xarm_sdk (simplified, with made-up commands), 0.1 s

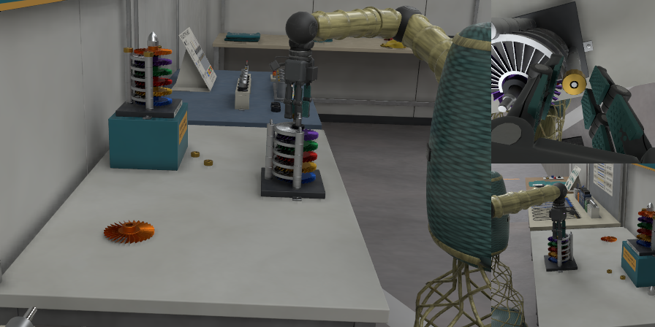R 529 -325 195, 0 -1 -100, -35 -94 1, 35. Base. Camera 365 1388 579, 17 -94 -30, -98 -19 3
arm.set_servo_cartesian([529.2, -325.1, 195.2, 179.6, 0.0, -20.3])
arm.set_gripper_position(263)
base.move(0.0, 0.0, 0.0)

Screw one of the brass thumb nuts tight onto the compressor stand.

arm.set_servo_cartesian([529.4, -325.8, 194.8, 179.9, 0.5, 4.7])
